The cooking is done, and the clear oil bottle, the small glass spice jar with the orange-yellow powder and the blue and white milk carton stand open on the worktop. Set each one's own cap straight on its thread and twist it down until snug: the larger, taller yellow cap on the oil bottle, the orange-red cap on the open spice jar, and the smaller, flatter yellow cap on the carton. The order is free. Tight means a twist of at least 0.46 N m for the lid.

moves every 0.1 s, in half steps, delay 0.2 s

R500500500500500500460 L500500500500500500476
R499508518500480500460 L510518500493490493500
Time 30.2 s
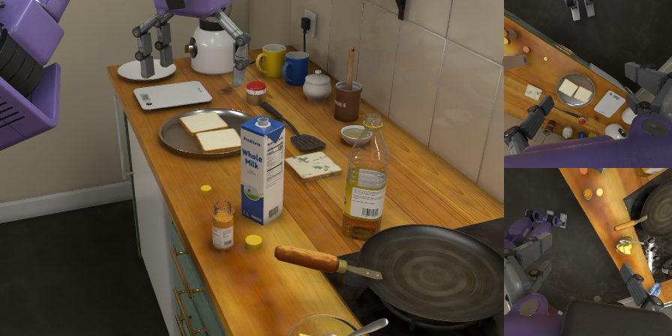C530 R481590467500600500590500457128e439534540 L423585600500600500410500543128e341543592

R498522548500450500460 L523548501480474483500
R494530574500428500500e430494526 L531570502470464475500
R494532584500418500460e420490523 L534576505466460473500
R494534584500416500460e423492516 L537574503461458474500
R496534580502414499460e428494513 L539574499458458476500
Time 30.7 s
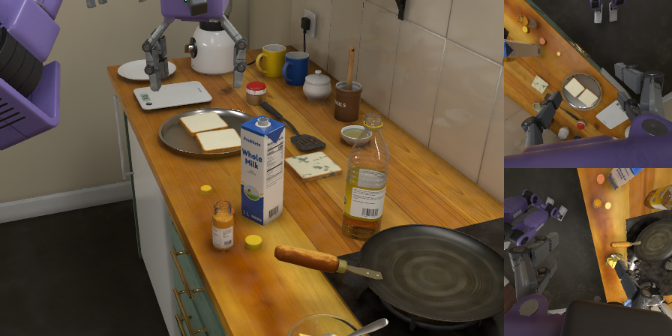C530 R480596481500600500600500505092e426533545 L429598600517597483404520518104e336553598

R496534580502414499460e434494508 L539576499456460477500
R496534582500416500460e441494504 L537576500454462481500
R495536585500416500467e453516517 L537576503451464484500
R496536582502414499500e461526521 L537576503449466485500
R498540578503414500500e467514512 L538576502448468486500
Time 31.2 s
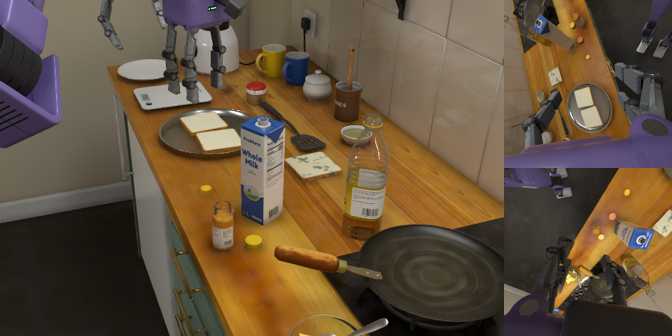C530 R479606503500600499564501577044e409534549 L439619600545578457411534470104e330574606

R495546575501416502500e471502501 L537578500446472487500
R496550572502416499500 L537574500446474490500
R496554570502414499500e481518511 L536576501443476492500
R498558566503414500500e491532521 L534570503445480493500
R499566560501414502500 L531564502451486494500
